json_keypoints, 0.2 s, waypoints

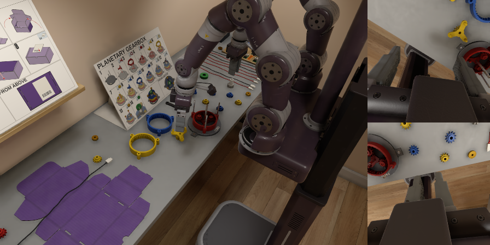R 340 -199 197, -1 0 -100, -4 -100 0, 23. L 339 201 198, 1 0 -100, 43 -90 0, 94. Base. Camera -90 928 948, 37 -64 -67, -83 -56 7
{"right": {"points": [341.1, -198.9, 317.1, 340.4, -177.8, 197.0, 338.7, -220.6, 197.1]}, "left": {"points": [338.0, 200.7, 317.7, 363.2, 149.4, 197.9, 314.3, 251.9, 197.5]}, "base": [0.0, 0.0, 0.000]}

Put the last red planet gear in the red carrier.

{"right": {"points": [341.2, -201.2, 316.6, 340.4, -179.8, 196.6, 338.7, -222.7, 196.6]}, "left": {"points": [338.0, 198.5, 318.1, 363.2, 147.3, 198.2, 314.3, 249.8, 198.0]}, "base": [1.1, 11.1, 0.000]}
